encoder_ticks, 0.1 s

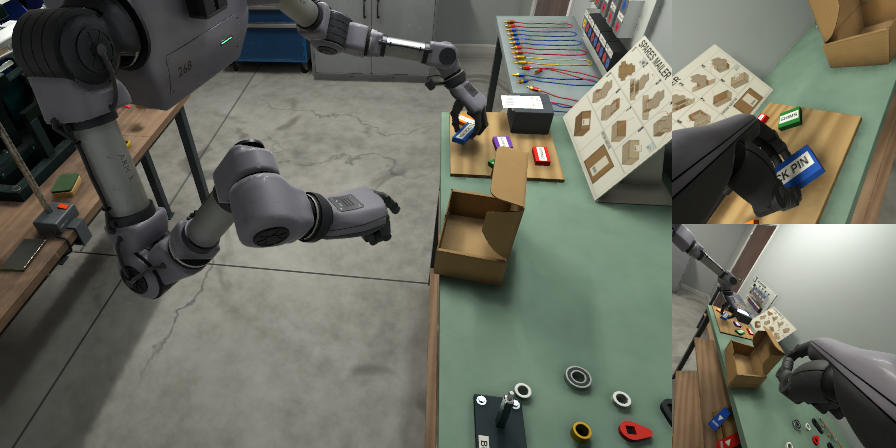R joints 6 10 136 53 -93 -27, 438 -145 1136, 19 29 -94, 51 79 34, 0, tips 33 78 94, 26 110 121, 5 40 64, -11 38 59, -27 37 54. L joints 5 48 68 72 -50 -40, 451 598 902, 0 0 -100, -97 24 0, 34, tips 15 -21 124, 22 -69 126, 5 -69 125, -12 -43 55, -28 -40 51. Torso joints 597. Base. Camera 635 -651 1660, -33 66 -67, 91 41 -5
2117,2161,3592,2646,992,1740,0,33,78,94,26,110,121,5,40,64,-11,38,59,-27,37,54,2104,2593,2826,2865,1482,1587,34,15,-21,124,22,-69,126,5,-69,125,-12,-43,55,-28,-40,51,597,0,0,2048

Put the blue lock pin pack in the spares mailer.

2118,2163,3592,2648,993,1741,0,33,78,94,26,110,121,5,40,64,-11,38,58,-27,37,54,2078,2575,2901,2815,1477,1644,19,16,-34,121,22,-64,124,5,-64,123,-12,-42,56,-27,-39,52,597,0,0,2048
